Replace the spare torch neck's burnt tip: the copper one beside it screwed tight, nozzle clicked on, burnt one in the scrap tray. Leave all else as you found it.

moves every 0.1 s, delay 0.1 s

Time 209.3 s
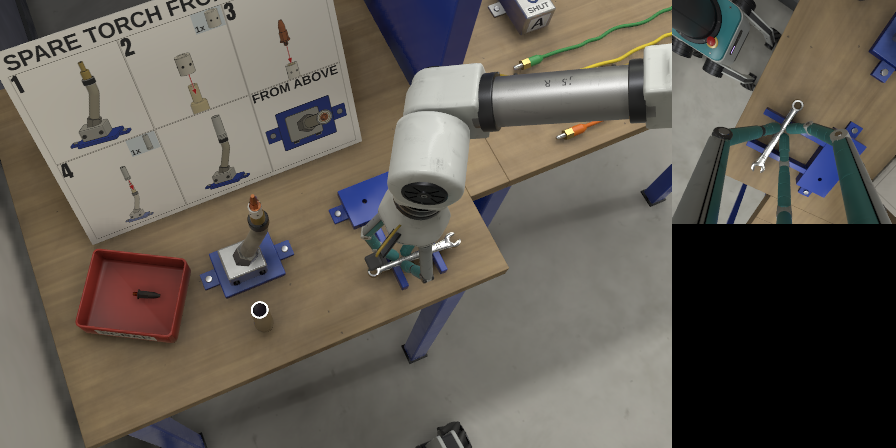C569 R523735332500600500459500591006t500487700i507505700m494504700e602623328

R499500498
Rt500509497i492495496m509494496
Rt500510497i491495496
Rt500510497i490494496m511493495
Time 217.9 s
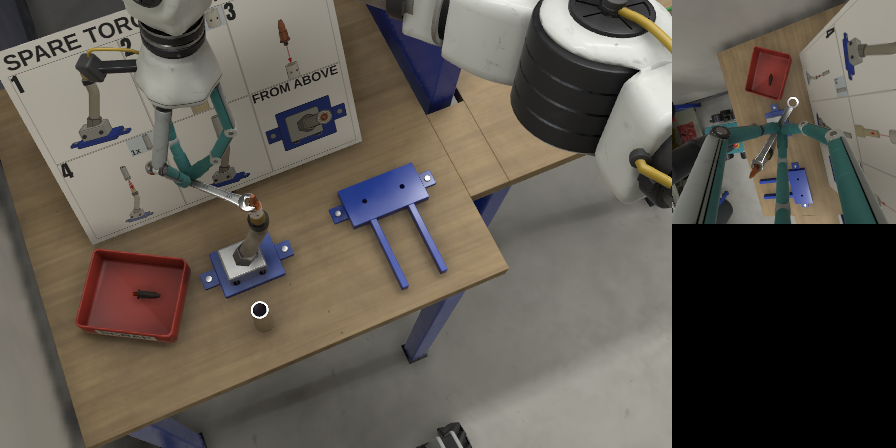C569 R456690342492597479535522591002t500486700i504499698m497499699e546608324

hold
R510500509501503499500
R511500510500505499500
hold
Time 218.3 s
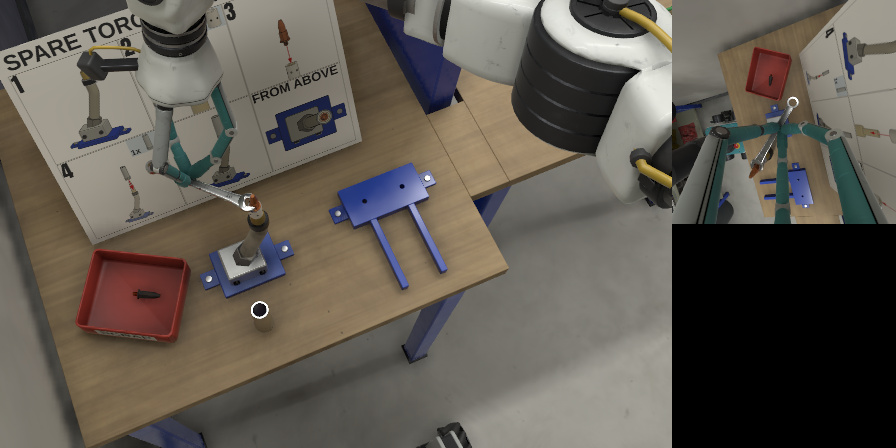C569 R456690342491597479536523590002t500486700i504499698m497499699e546608324

R511500510500504499500
hold
hold
hold
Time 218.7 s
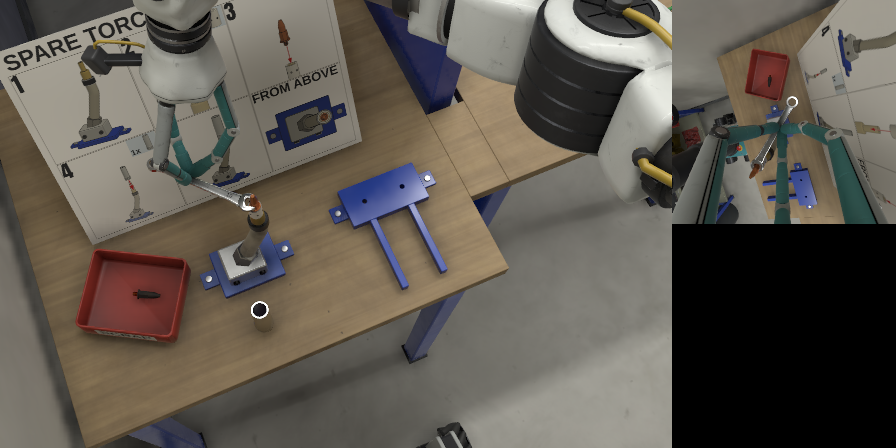C569 R457690342491597478538524589002t500485700i504498698m497498699e547609324

R511500509501503499500
R512500510501504499500
R512500510501504499500
R511499509m535483478
hold
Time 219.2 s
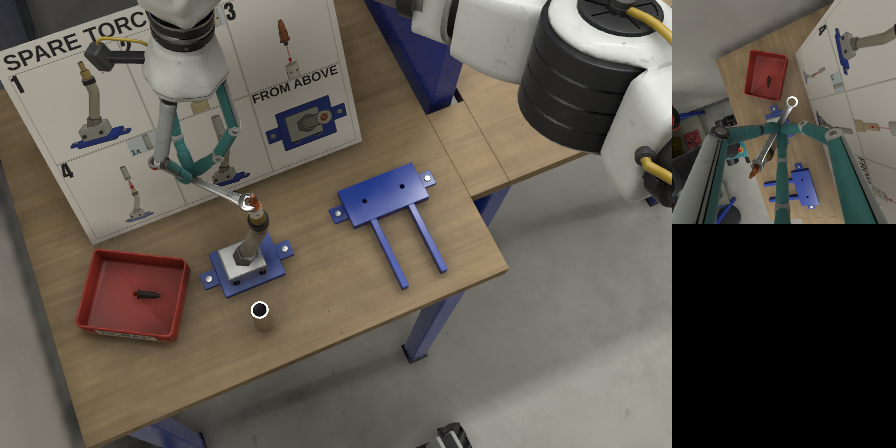C569 R457690343490597478541525588002t500485700i504498698m497498699e548609324

hold
hold
R511500508501503499500
R512500509501505499500
hold
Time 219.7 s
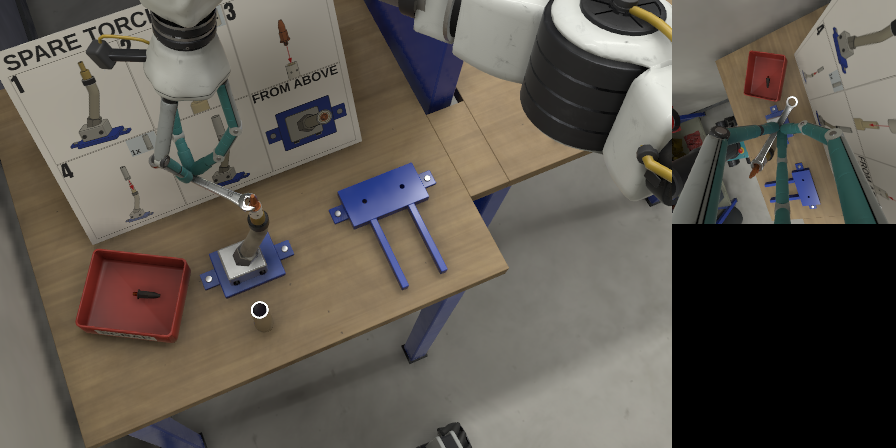C569 R457690343489597478543525587003t500485700i504498698m497498699e549609325

hold
R511499508
hold
hold
R509499505503499497500
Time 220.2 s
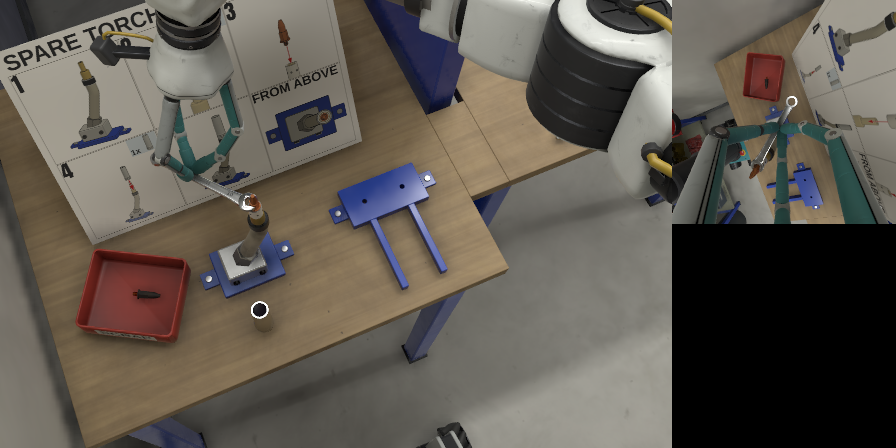C569 R457690344488597478545525586003t500485700i504498698m497498699e549609325

R507499502505497497500
R505498499506495496500
R504498498506494496500
R503498496506494496500
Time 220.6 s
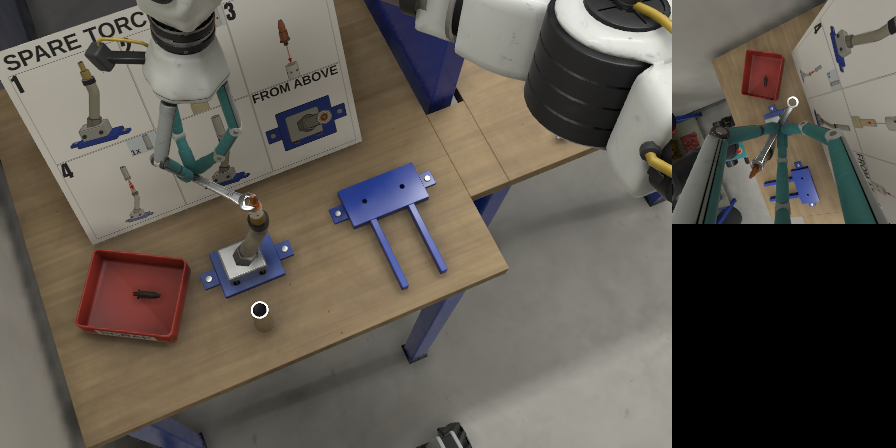C569 R457690343491598482542520589001t500486700i504499699m497499699e548608325

R503499494506494496500
R502498493506494497500
R502498493505495497500
R502498493504495498500
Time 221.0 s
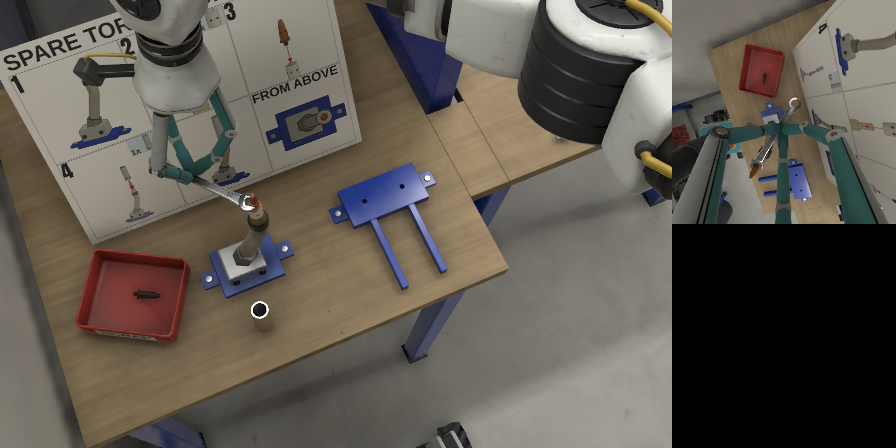C569 R457690342494599487537514592000t500488699i504501699m497501699e546607324

R502499493503496498500
R497499495
R491499497
R486499498
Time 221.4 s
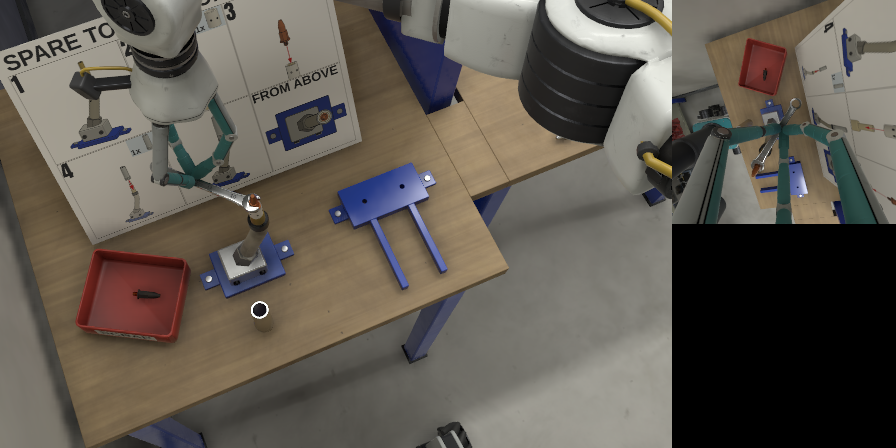C569 R457690341496599489534512593000t500489699i504501699m497501699e546606324

R484498498
R487498499501500500500
hold
R497499499
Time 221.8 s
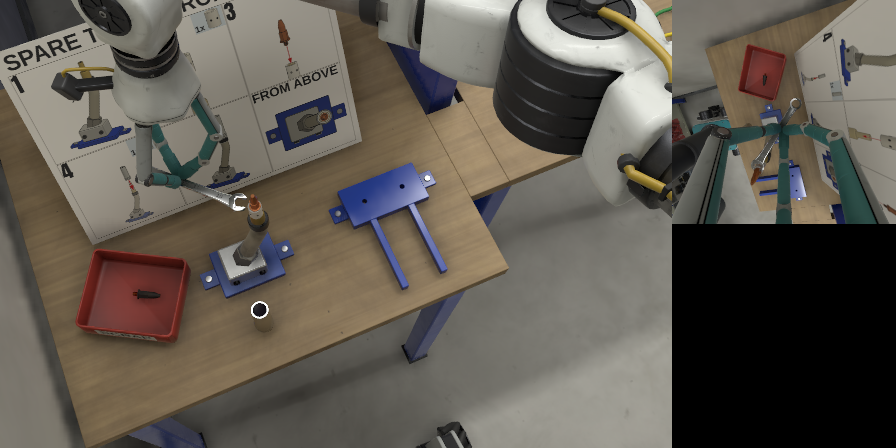C569 R453690341497599489534511593000t500489699i504502699m497501699e540605321

hold
hold
R497485499
R495472500
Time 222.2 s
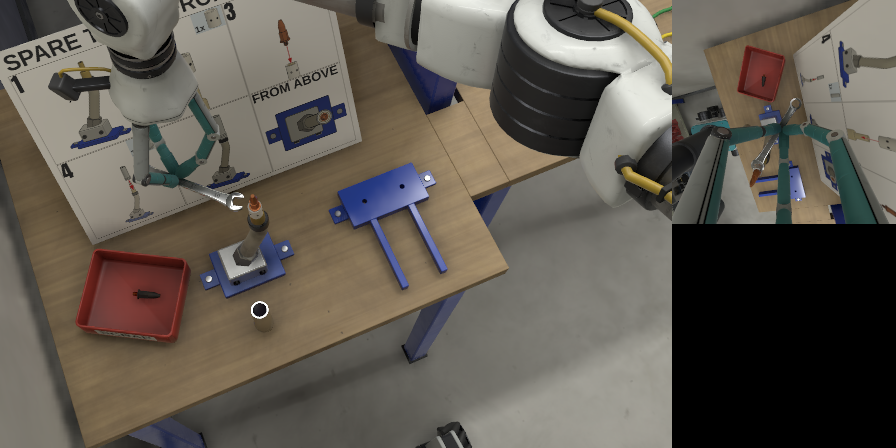C569 R452689341496599490534511593000t500489699i504502699m497501699e540605321

R499463500501498500500
R509464499501495500500
R530474496502489500500
R550484493503484500500
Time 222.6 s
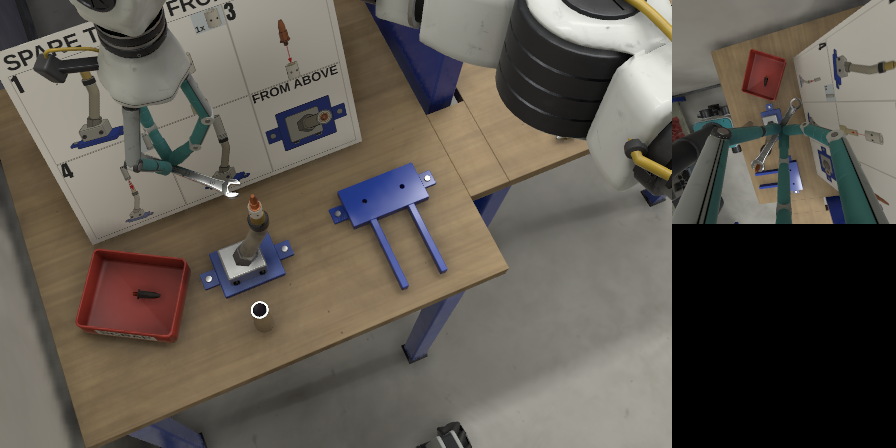C569 R454679341497600491530510595000t500489699i504502699m497501699e543600324

R566492490504480500500
R574497489504478499500
R576498488504477499500
R576499487504477499500
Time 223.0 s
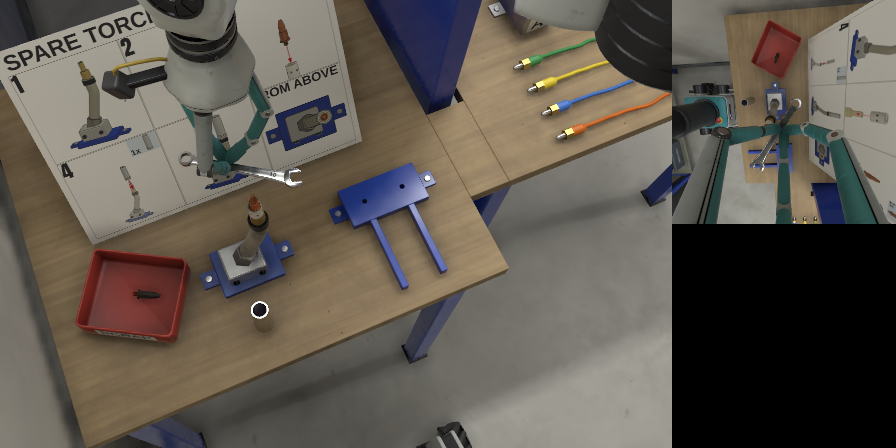C569 R471677340498600495512506599000t500489699i504502699m497501699e559600331

R576500487503477498500e572501511
R574502487503478498500
R567513489503480498500
R558527490502482498500
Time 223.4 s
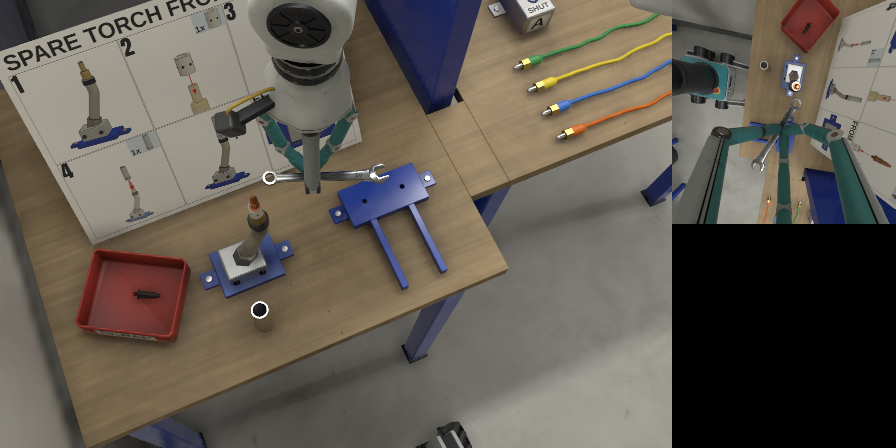C569 R497678336499600499486501599000t500489699i504502699m497501699e586599336

R548543491501485499500
R541555493500487499500
R537563493500489499500
R535566494500490499500
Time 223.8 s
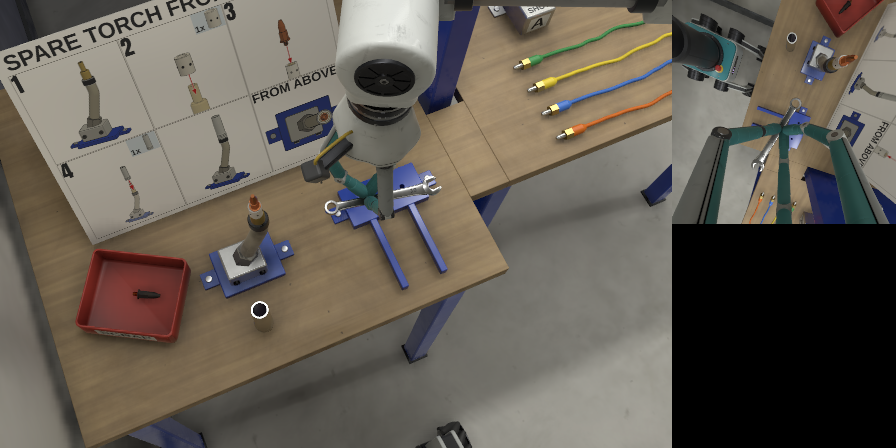C569 R511693334500600500472500596000t500489699i504502699m497501699e598605334

R531567494500491499500
R527566495500492500500
R519565496500494500500
R512564497500496500500
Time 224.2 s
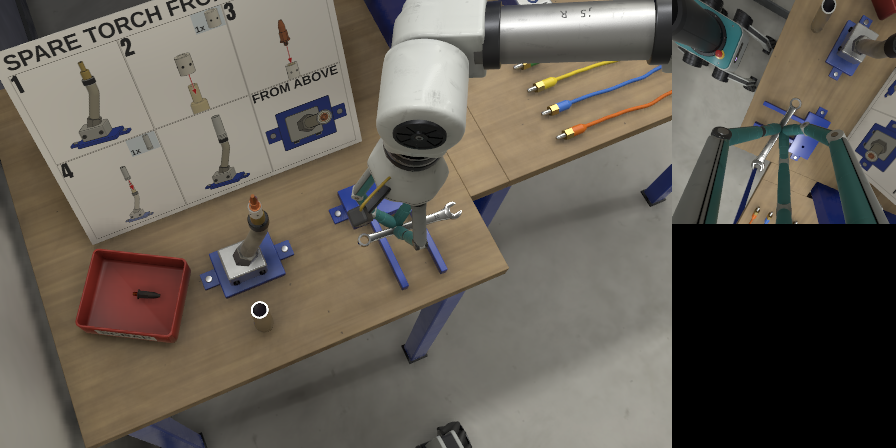C569 R520714333501600500463501593000t500489699i504502699m497501699e604614331

R506559498
R502553498
R501540499
R500527498
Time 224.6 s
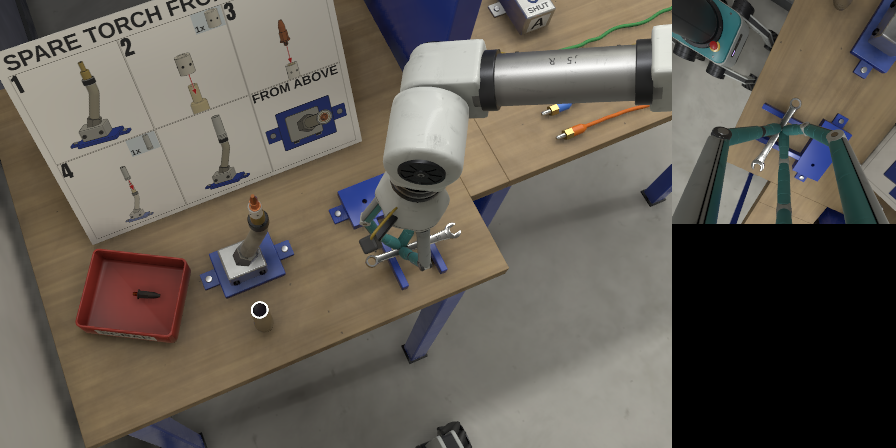C569 R521731333501600499461501592000t500489699i504502699m497501699e602622328

R499514499
Rt500531486i466481479
Rt500523491i476487486m524486485
Rt500507497i495498496m504498495
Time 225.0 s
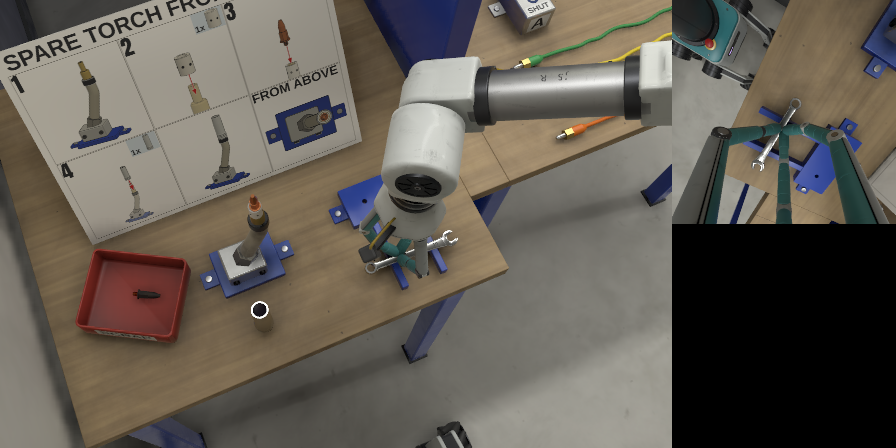C569 R521735333501600500461501592000t500489699i504502699m497502699e601624327

Rt500496500i509506500m490506500
Rt500493501i510506501m488506501
Rt500492502
R500499499t500497501
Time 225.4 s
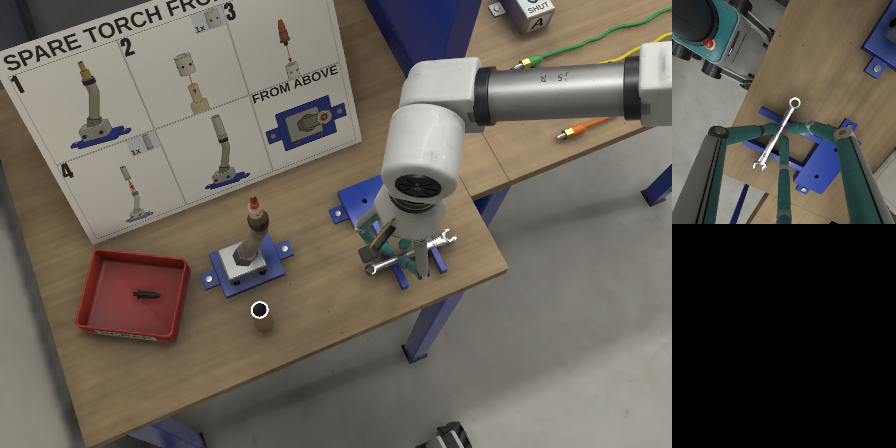C569 R521735333501600500461500592019t500483699i513508699m487508699e601624327

hold
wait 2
R500479499
R499460498
R495446496
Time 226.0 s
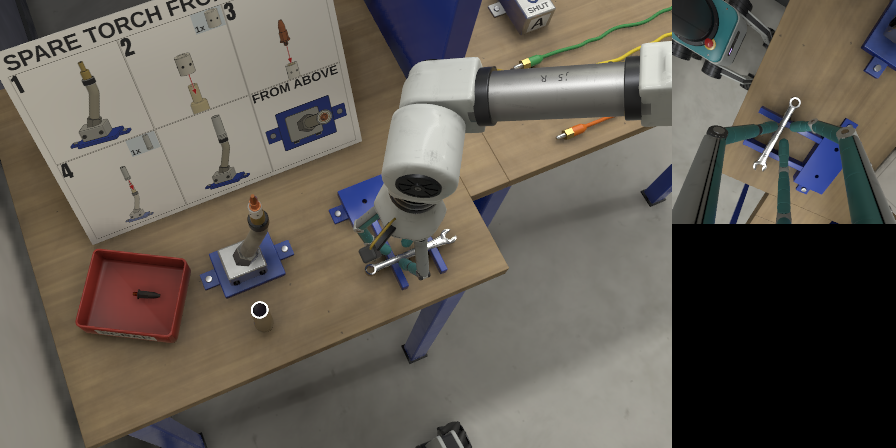C569 R521733333501600500461500592021t500483700i514508699m485508699e602622328

R490445491
R475458480
R459474469
R446488459
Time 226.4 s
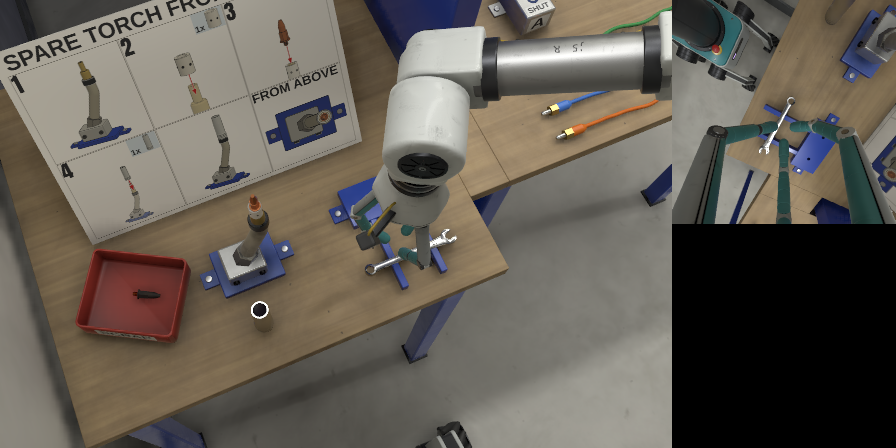C569 R518718330500600500462500592021t500483700i514508699m485508699e600616331

R439495454
R436497452
R435498453500501500500t500497500i503501500m498502500
R432495461t500492500i508504500m493504500
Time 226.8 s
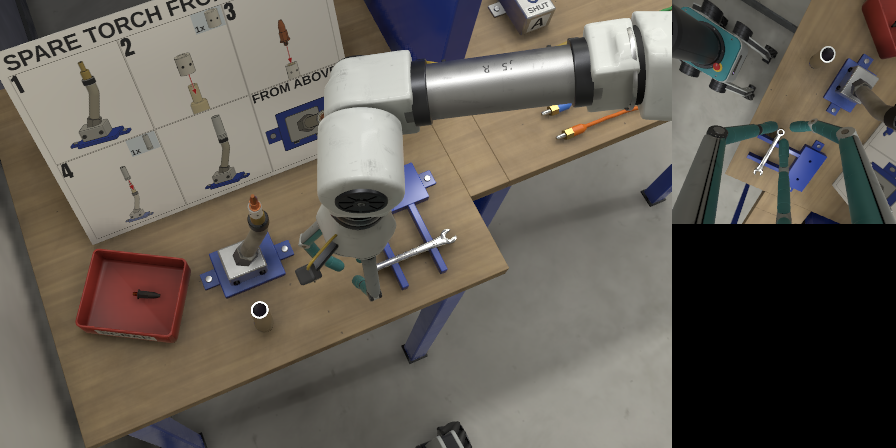C569 R500716317501600500461501592021t500483700i514508699m485508699e581620330

R432494472t500489500i510506500m491506500
R441501483
R455510491m496502500
R474512496
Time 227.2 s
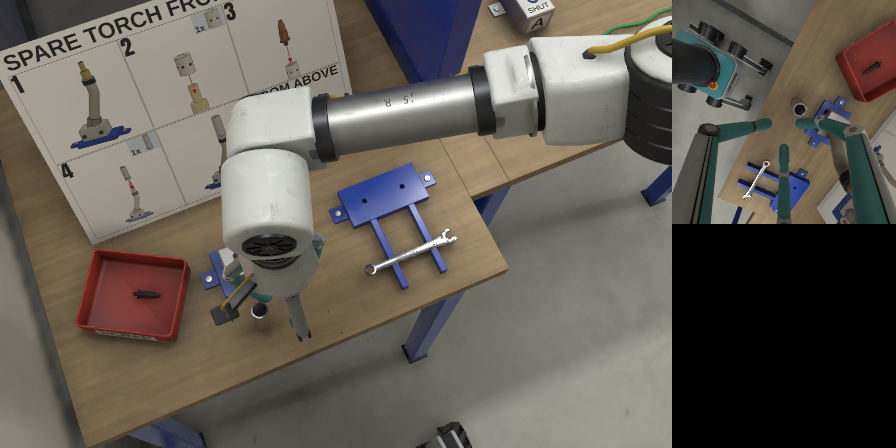C569 R482715309501600500462501593042t500472700i523514699m477514699e566621326

R487508498
hold
hold
hold
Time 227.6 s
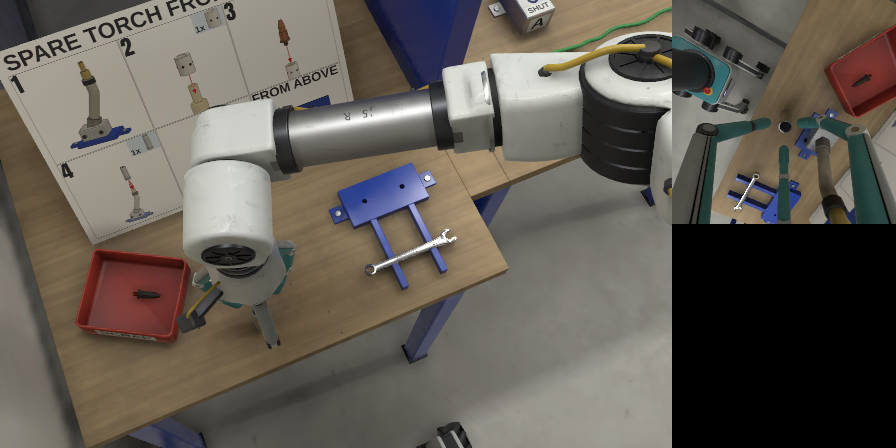C569 R476718308501600500462501593044t500471700i524514699m476514699e560623324

R498510500t500503500i498499500m502499500
R497520500t500503499i497498499m504498499
R497531499t500508498i491494498m510495498
R498537499t500501500i500499500m501500500
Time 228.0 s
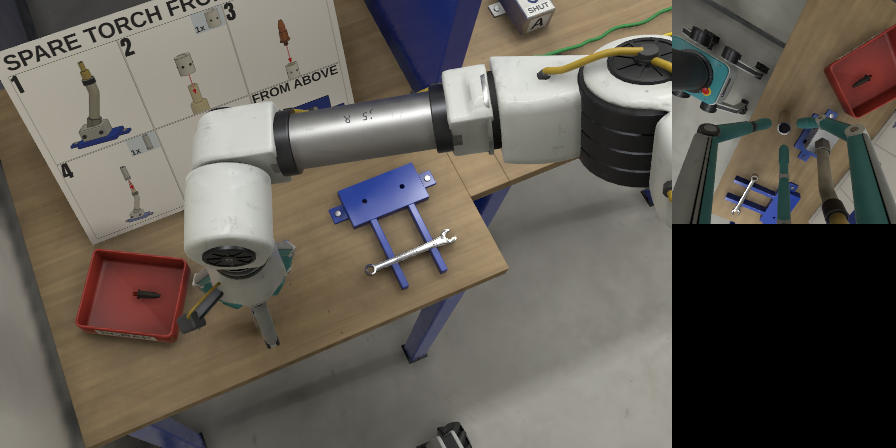C569 R475721309501600500462501593038t500474699i522513699m478513699e559625322

R499540499t500505499i495497499m505497499
R500539499t500497501i503502501m496502501
R500529499i502502501
hold
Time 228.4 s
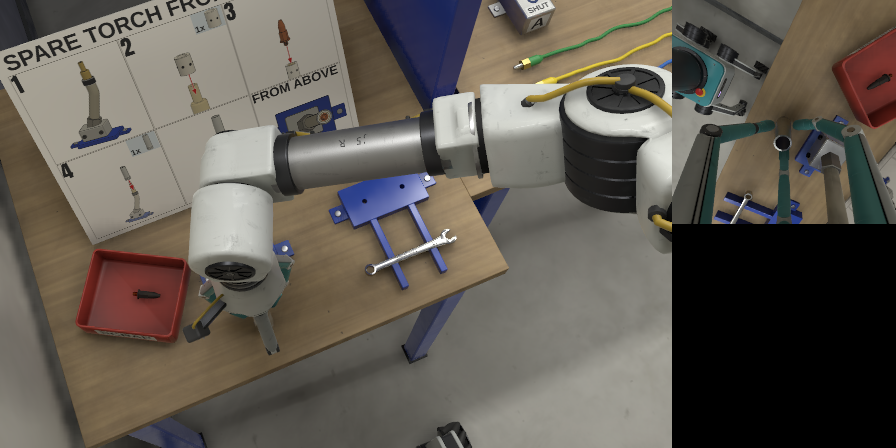C569 R475733309501600499462501593032t500477699i519511698m481511699e557630319

hold
hold
hold
Rt500502500i498499500m502499500
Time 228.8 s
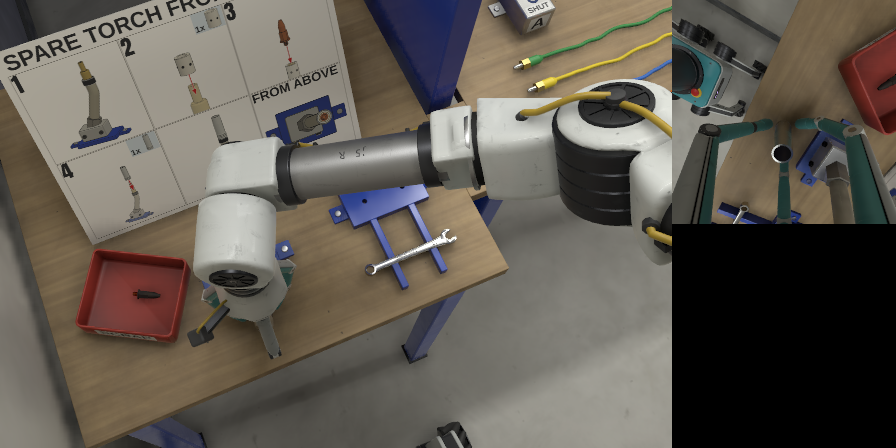C569 R475736309501600500462501593037t500475699i522513699m479513699e557631318

Rt500508500i493496500m506496500
Rt500501500i499499500m501499500
Rt500505498i494496498m506496498
Rt500502500i499499500m501499500
Ri497498501m503499501
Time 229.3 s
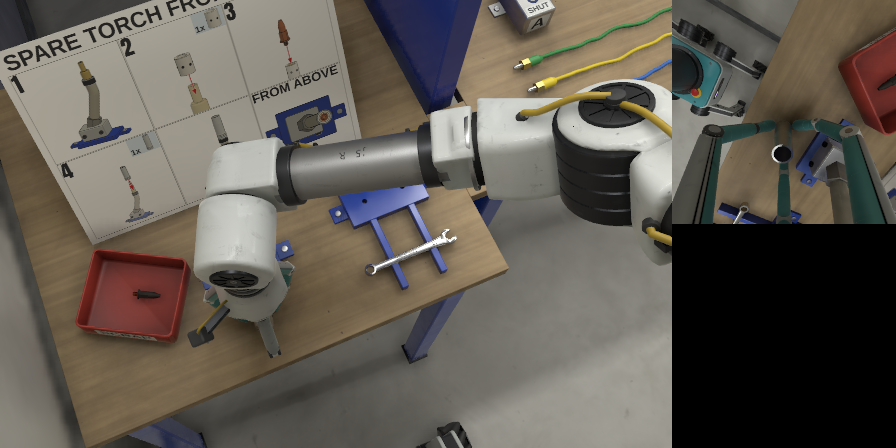C569 R475736309500600500462500593025t500480698i516509698m484509698e557631318

Rt500497501i498499501m502499501
Ri497498500m503498500
Rt500503499i497498499m503498499
Rt500510498i491495497m509495497
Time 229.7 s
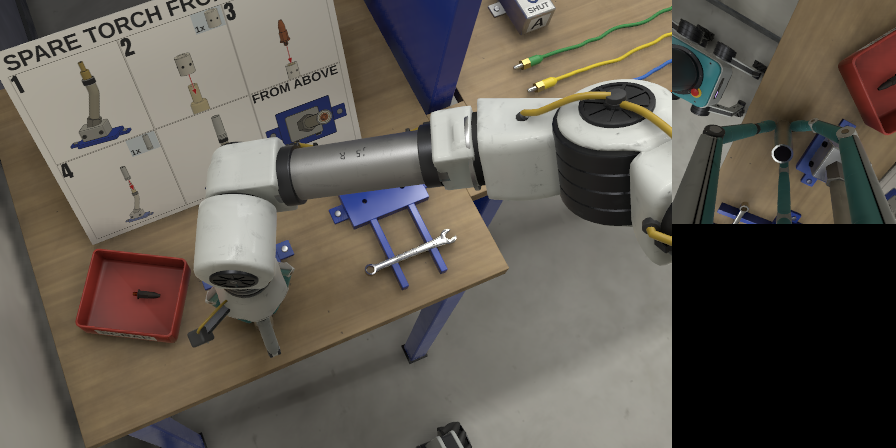C569 R475736309500600500462500593024t500479699i515508699m485508699e557631318

Rt500514496i485492494m515492494
Rt500513496i483491493m517490493
Ri484490493
hold
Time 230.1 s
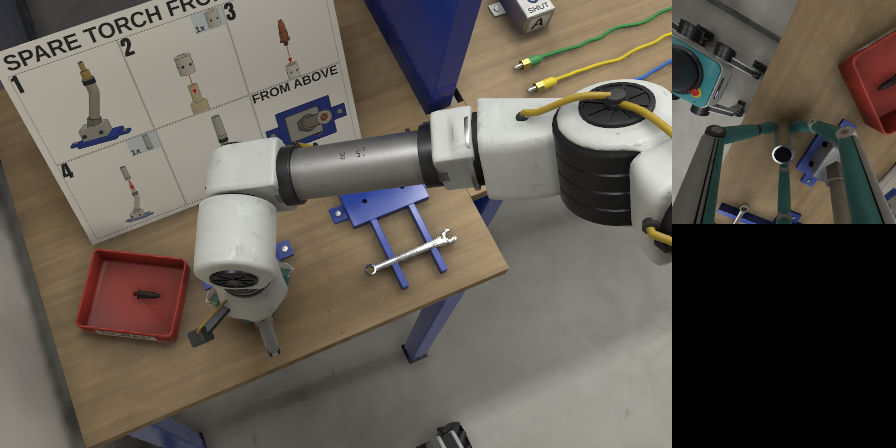C569 R475736309500600500462500593019t500483698i513508699m486508699e557631318

hold
R499486499i484491494
R499471501
R499451504
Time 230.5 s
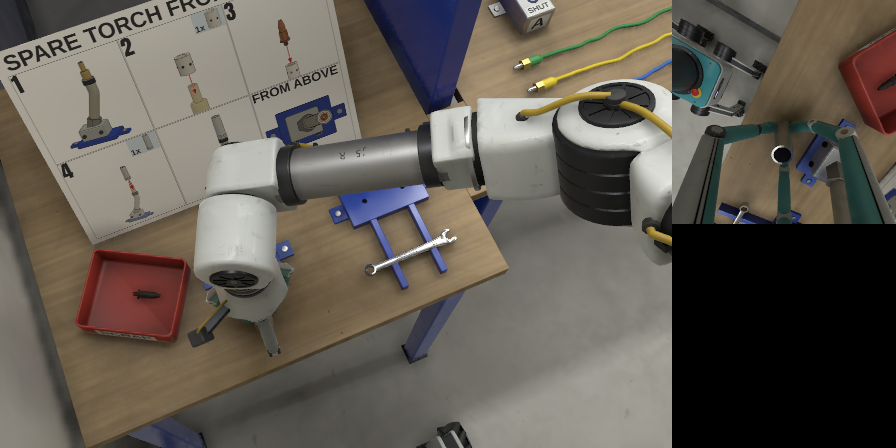C569 R475736309501600500462501593019t500483698i513507699m486508699e557631318

R500438507
R500428508
R500424508
R500423509e507465518
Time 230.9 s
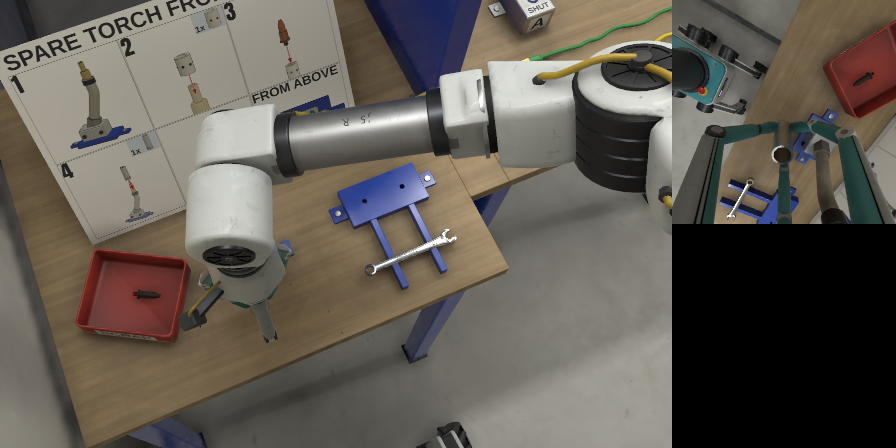C569 R475717311500600500462500593019t500483698i513508699m486508699e560620325

R500422509e506465516
R500423510
R500426513
R499437520
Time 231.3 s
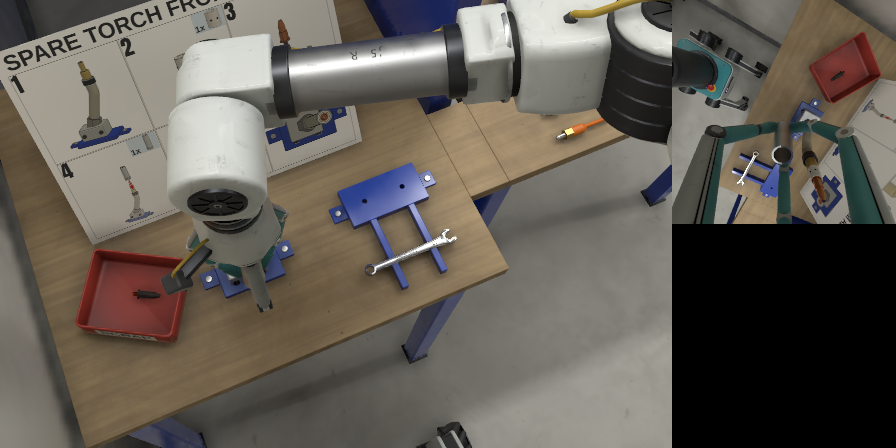C569 R475697314500600500462500593019t500483698i513508699m486508699e562612329

R499450527
R500465535
R500478539
R500492536
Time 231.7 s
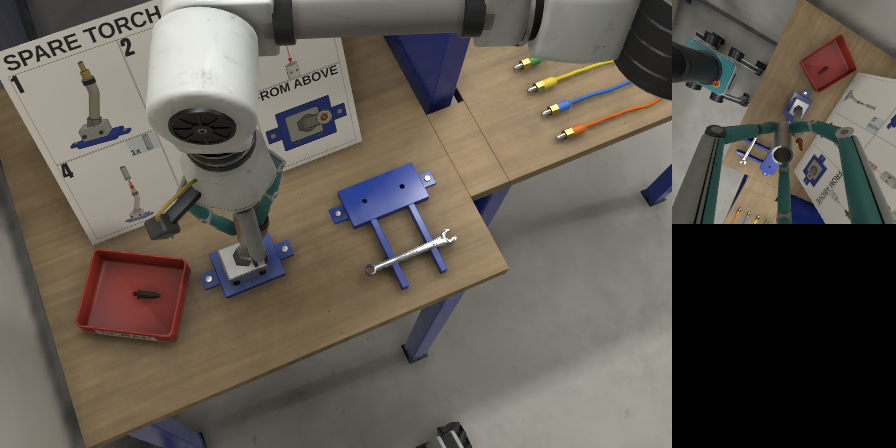C569 R475679323500600500462500593019t500483698i513508699m486508699e563602332

R500502530
R499505519
R499504510501500500500i484492494m517490493
hold
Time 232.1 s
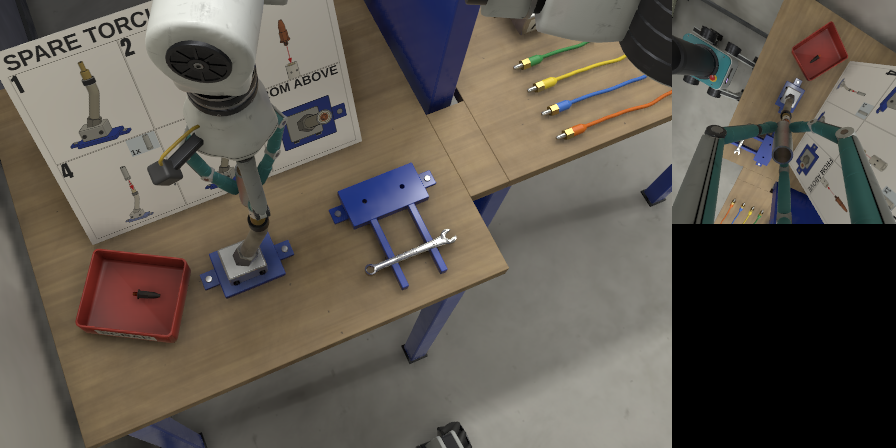C569 R475679332501600499462501593019t500483698i513508699m486508699e564601332

hold
hold
hold
R500505498
R500513498
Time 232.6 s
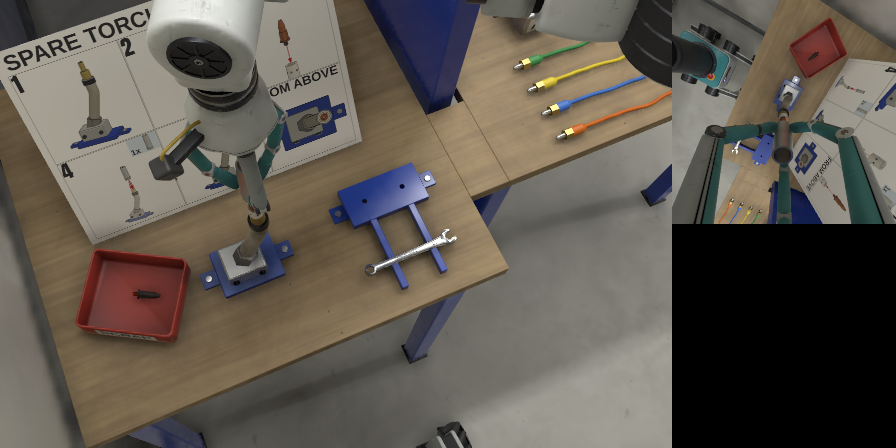C569 R475680333500600500462500593019t500483698i513508699m486508699e564602332

R500520498
R500524499
R500526499
R500527498
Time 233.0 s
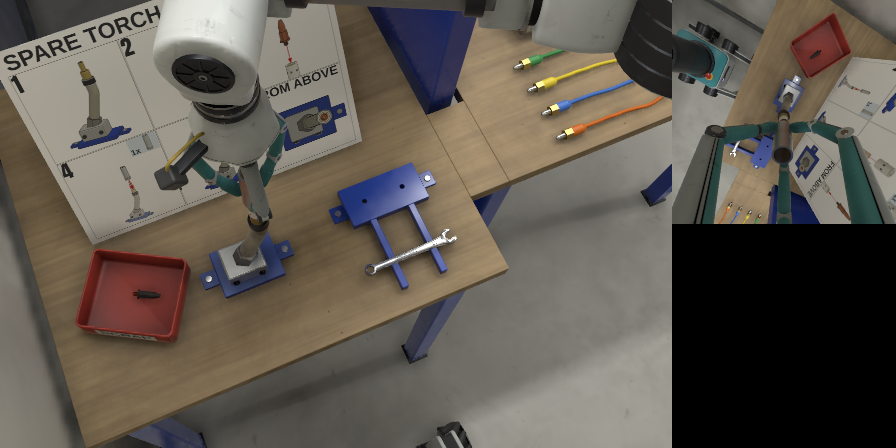C569 R475687332501600500462500593019t500483698i513508699m486508699e563605331

R500526499
R499525498
R499521499
R499517499t500509497i488494496m513493495
